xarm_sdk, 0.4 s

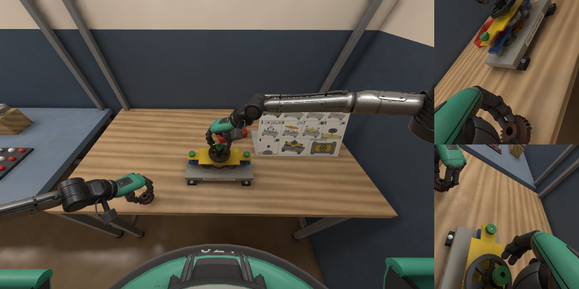R 465 -9 179, 0 -1 -100, 42 91 -1, 47, tips 15 17 125, 23 79 125, 6 78 126, -10 40 66, -22 39 59. L 310 277 63, 0 0 -100, -81 59 0, 20, tips 15 -28 124, 24 -63 125, 6 -63 126, -10 -43 56, -22 -41 51. Base. Head 0 47. Camera 90 0 605, 66 0 -75, 0 -100 0
right.set_servo_cartesian([465.1, -9.0, 178.6, -179.6, 0.0, 155.1])
right.set_gripper_position(416)
right.move_thumb(15.3, 16.6, 124.8)
right.move_index(23.4, 79.0, 125.5)
right.move_middle(5.9, 78.0, 125.6)
right.move_ring(-9.8, 40.1, 66.0)
right.move_little(-21.7, 39.3, 59.1)
left.set_servo_cartesian([310.3, 276.9, 63.0, 180.0, 0.2, -126.0])
left.set_gripper_position(178)
left.move_thumb(14.6, -27.7, 124.1)
left.move_index(24.0, -62.7, 125.2)
left.move_middle(6.2, -63.1, 126.1)
left.move_ring(-10.0, -43.2, 55.7)
left.move_little(-22.0, -41.5, 50.8)
base.move(0.0, 0.0, 0.0)
head.move(0.0, 47.1)

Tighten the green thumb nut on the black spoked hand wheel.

right.set_servo_cartesian([465.4, -8.8, 174.6, -179.6, 0.0, 155.1])
right.set_gripper_position(326)
right.move_thumb(15.3, 22.6, 123.6)
right.move_index(23.4, 73.6, 125.5)
right.move_middle(5.9, 72.7, 125.1)
right.move_ring(-10.1, 40.1, 65.7)
right.move_little(-21.6, 39.3, 59.1)
left.set_servo_cartesian([310.3, 276.9, 63.1, 180.0, 0.2, -126.0])
left.set_gripper_position(48)
left.move_thumb(16.0, -41.1, 120.9)
left.move_index(22.9, -56.8, 123.4)
left.move_middle(5.8, -55.6, 122.7)
left.move_ring(-10.1, -43.4, 55.6)
left.move_little(-21.7, -41.5, 50.7)
base.move(0.0, 0.1, 0.0)
head.move(0.0, 46.9)
